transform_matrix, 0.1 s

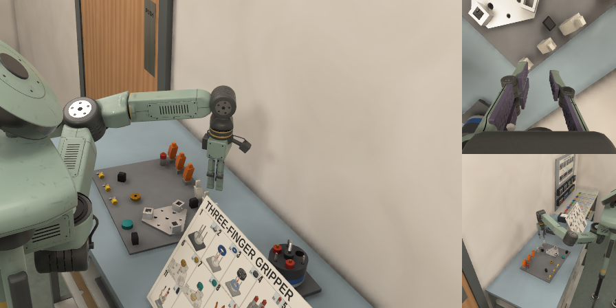R 708 139 136, 1 -1 -100, 72 69 0, 31. Base. Camera -15 -936 1014, 49 70 -52, 84 -53 9
matrix: -0.692 0.722 0.005 0.708 0.722 0.692 -0.005 0.139 -0.007 0.000 -1.000 0.136; gripper: 0.031
base: 0.000 0.000 0.000

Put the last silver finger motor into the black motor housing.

matrix: -0.758 0.652 -0.001 0.705 0.652 0.758 0.006 0.209 0.005 0.004 -1.000 0.132
